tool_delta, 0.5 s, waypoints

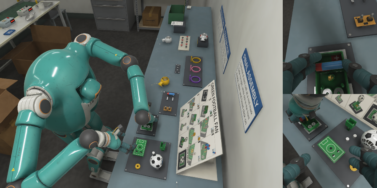R -110 783 455, 51 77 39, 60 1 -80, 68, tips 0 -43 146, 12 42 146, -12 42 146. L -8 887 669, 12 79 61, 93 13 -35, 39, tips 0 29 146, 12 -22 145, -12 -32 147. Base. Camera 936, -4 72 70, 100 6 0

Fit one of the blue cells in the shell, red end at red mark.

R500500500500500500501t500500500i500500500m500500500 L500500500500500500516t500508500i500489501m500494500 B500500500
